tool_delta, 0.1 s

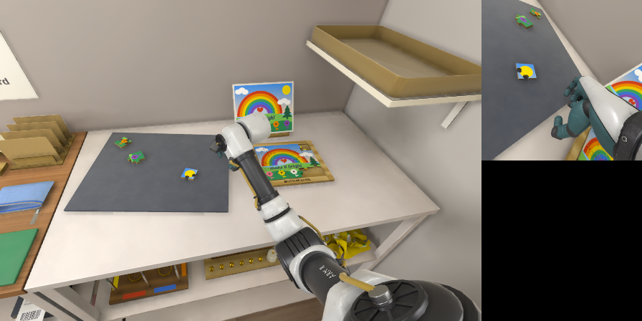R -22 534 560, 1 100 0, -57 0 82, 30, tips 16 16 107, 16 78 108, 7 43 74, -10 40 66, -21 39 59. Base. Head -35 38. Camera 579, 4 68 73, 100 -5 0

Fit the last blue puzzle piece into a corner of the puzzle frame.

R543521501499501465501t500500500i500500499m500500500r500500500l500500500 B500500500
